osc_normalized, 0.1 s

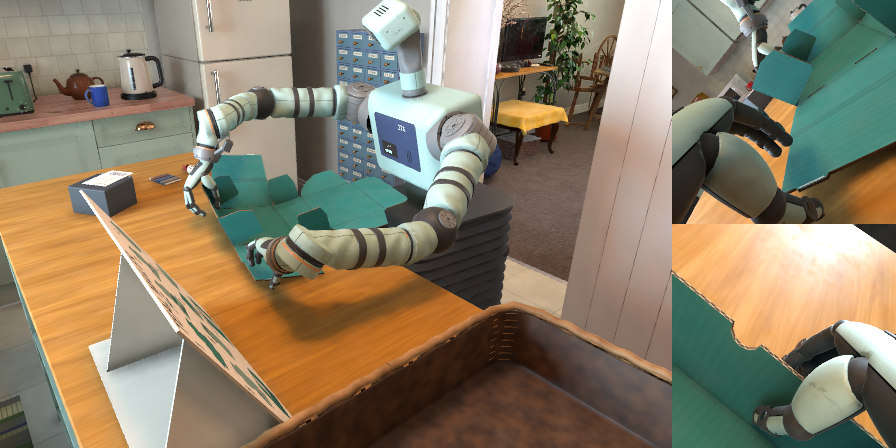R 637 -48 53, -27 24 -93, 95 -5 -29, 24, tips 13 21 104, 17 57 105, 4 57 105. L 623 270 30, 7 -43 -90, -15 89 -44, 50, tips 12 -8 104, 18 -71 106, 3 -71 105. Base. Camera 912 1093 522, -44 -80 -41, -88 48 -1

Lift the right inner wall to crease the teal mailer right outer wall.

[0.007, -0.009, -0.006, -0.001, 0.002, -0.010, 0.59, 0.001, 0.010, 0.001, 0.000, -0.020, 0.001, 0.000, -0.020, 0.001, 0.000, 0.000, 0.000, 0.000, 0.000, 0.000, -0.26, 0.000, 0.000, 0.000, 0.000, 0.000, 0.000, 0.000, 0.000, 0.000, 0.000, 0.000, 0.000]
